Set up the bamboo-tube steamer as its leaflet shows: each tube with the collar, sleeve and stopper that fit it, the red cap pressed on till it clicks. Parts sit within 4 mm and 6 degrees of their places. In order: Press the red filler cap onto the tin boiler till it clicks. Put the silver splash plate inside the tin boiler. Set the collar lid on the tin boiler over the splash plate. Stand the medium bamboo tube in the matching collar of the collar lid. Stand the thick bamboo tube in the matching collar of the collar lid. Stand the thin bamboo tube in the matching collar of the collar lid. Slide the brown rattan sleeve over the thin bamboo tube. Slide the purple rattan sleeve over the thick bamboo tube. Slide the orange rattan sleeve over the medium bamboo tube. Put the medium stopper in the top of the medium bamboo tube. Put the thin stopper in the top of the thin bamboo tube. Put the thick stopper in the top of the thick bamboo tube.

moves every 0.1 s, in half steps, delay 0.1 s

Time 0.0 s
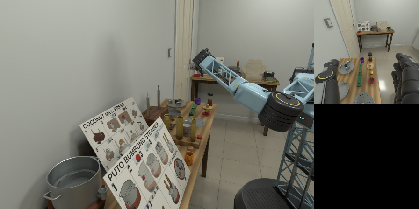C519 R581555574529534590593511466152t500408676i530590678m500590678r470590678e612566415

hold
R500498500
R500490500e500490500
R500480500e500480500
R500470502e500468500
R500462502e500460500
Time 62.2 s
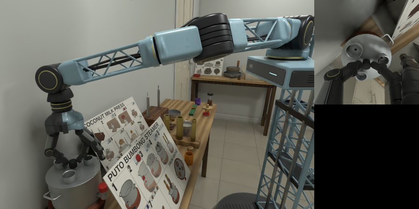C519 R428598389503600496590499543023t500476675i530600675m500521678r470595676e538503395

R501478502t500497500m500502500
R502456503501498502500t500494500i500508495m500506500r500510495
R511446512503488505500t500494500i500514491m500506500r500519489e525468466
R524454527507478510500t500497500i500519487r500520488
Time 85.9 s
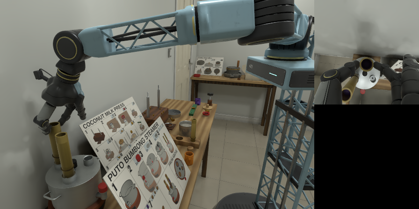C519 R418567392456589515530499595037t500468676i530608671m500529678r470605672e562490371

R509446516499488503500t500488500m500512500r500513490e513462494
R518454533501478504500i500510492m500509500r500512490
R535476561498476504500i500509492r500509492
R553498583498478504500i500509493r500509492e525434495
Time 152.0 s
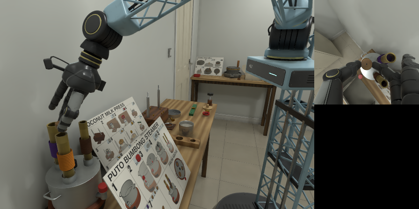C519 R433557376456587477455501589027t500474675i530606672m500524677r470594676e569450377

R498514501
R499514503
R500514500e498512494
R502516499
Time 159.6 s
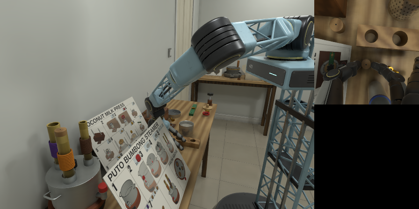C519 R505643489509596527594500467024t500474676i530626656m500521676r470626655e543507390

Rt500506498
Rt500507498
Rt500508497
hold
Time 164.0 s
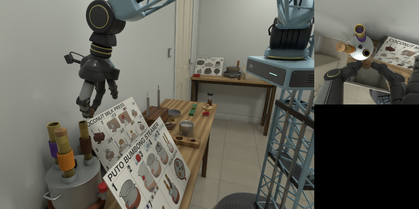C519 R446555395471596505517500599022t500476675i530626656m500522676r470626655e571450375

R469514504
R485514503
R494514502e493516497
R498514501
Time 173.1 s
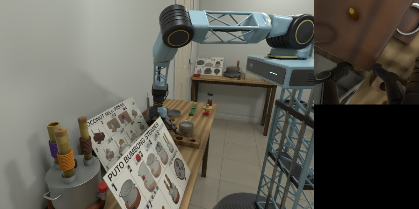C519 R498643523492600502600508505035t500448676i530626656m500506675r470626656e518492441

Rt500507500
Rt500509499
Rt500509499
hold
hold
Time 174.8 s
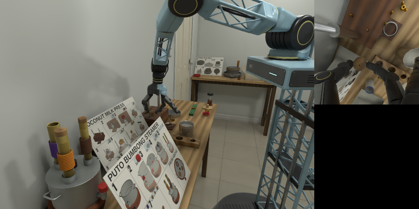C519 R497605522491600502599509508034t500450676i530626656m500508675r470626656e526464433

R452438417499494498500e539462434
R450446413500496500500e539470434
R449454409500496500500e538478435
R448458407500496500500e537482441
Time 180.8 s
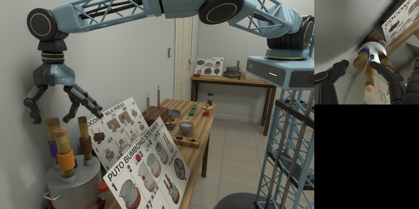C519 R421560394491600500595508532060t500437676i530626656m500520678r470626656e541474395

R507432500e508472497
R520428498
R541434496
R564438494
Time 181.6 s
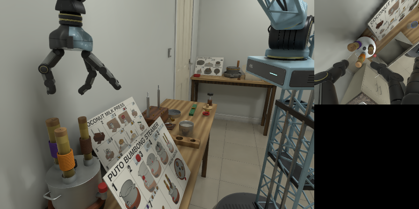C519 R440536392491600499594509532060t500437676i530626656m500520678r470626656e559453385

R540480499
R520490498
hold
R500502500
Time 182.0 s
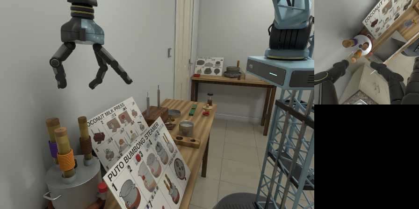C519 R447532392491600500594509532060t500437676i530626656m500520678r470626656e567447381

hold
hold
hold
hold
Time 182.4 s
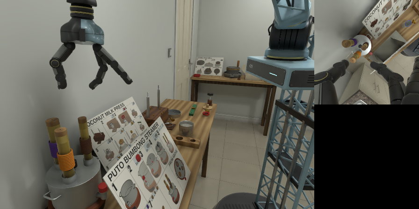C519 R447532392491600500595508532060t500437676i530626656m500520678r470626656e567447381

hold
hold
hold
hold
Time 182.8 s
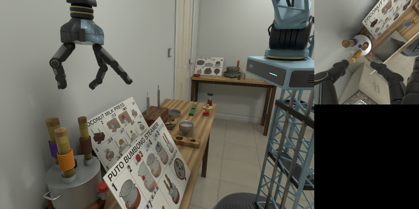C519 R447532392491600500595508532060t500437676i530626656m500520678r470626656e567447381

done
